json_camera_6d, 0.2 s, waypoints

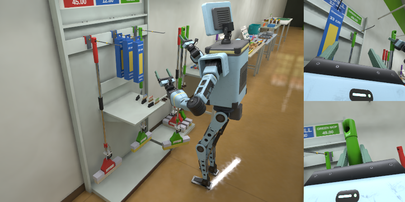R 268 -588 1965, -53 -81 25, 75 -30 59, 34. L 78 -232 1706, -37 -86 34, 89 -22 40, 92. Base. Camera 961, 0 -89 -46
{"right": {"position": [0.268, -0.588, 1.965], "rotation": [0.407, -0.498, -0.765, 0.745, -0.303, 0.594], "gripper": 0.034}, "left": {"position": [0.078, -0.232, 1.706], "rotation": [0.271, -0.453, -0.849, 0.888, -0.222, 0.402], "gripper": 0.092}, "base": [0.000, 0.000, 0.000]}

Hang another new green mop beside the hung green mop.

{"right": {"position": [0.247, -0.575, 1.935], "rotation": [0.469, -0.522, -0.712, 0.638, -0.357, 0.682], "gripper": 0.000}, "left": {"position": [0.078, -0.232, 1.706], "rotation": [0.271, -0.453, -0.849, 0.888, -0.222, 0.402], "gripper": 0.092}, "base": [0.000, 0.000, 0.000]}
